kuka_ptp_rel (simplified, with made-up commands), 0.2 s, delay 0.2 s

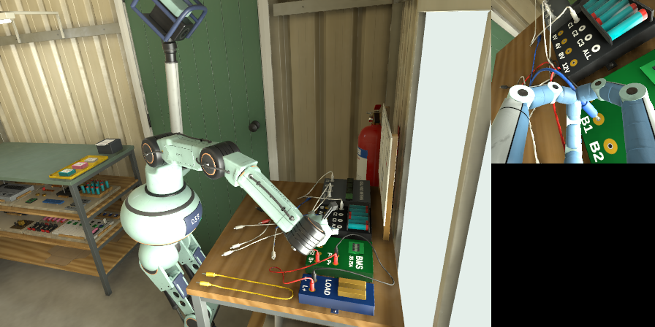R joints 28 72 40 55 98 25, 603 -115 92, 3 88 -48, 44 -44 -78, 0, tips 0 -4 133, 10 6 133, -7 5 132. Torso joints 299. Base. Camera 714 -1019 711, -33 86 -39, 94 32 -9

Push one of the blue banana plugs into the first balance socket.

PTP_REL {A1 -0.03, A2 0.01, A3 0.70, A4 -0.06, A5 -0.44, A6 -0.58}
GRIP(0.1)
